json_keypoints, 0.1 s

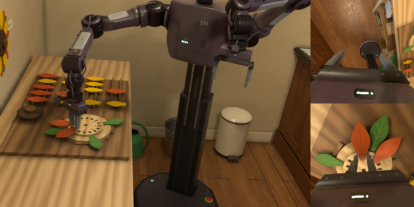R 524 -382 70, 0 0 -100, -33 -94 0, 26. L 454 235 422, 0 0 -100, 0 -100 0, 110. Base. Camera 1788 412 980, -84 -29 -46, -37 92 10
{"right": {"points": [523.7, -381.3, 190.1, 531.8, -359.7, 70.1, 516.4, -403.4, 70.1]}, "left": {"points": [454.1, 234.8, 541.9, 453.9, 170.0, 421.7, 454.0, 300.0, 422.0]}, "base": [0.0, 0.0, 0.000]}

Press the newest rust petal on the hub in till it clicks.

{"right": {"points": [522.3, -380.7, 180.0, 526.1, -371.0, 60.0, 519.2, -390.6, 60.0]}, "left": {"points": [454.1, 234.8, 541.8, 454.0, 170.1, 421.7, 454.0, 300.1, 422.0]}, "base": [-0.2, 0.1, 0.000]}
